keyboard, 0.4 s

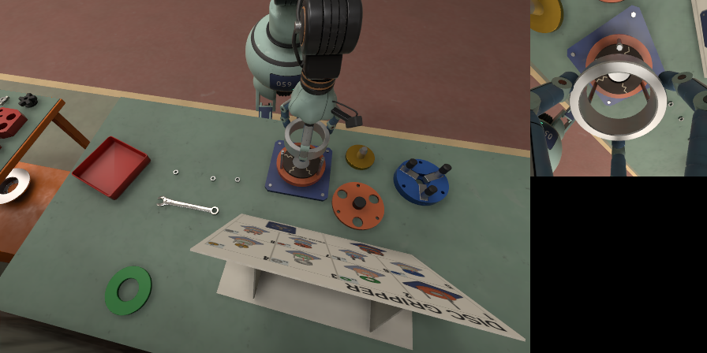R 86 461 355, 0 100 0, -95 0 -31, 96, tips 0 -57 147, 49 28 147, -47 27 146. Base. Camera 614, -2 88 48, 100 2 0

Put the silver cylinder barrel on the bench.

> a7 r1 w4 x15
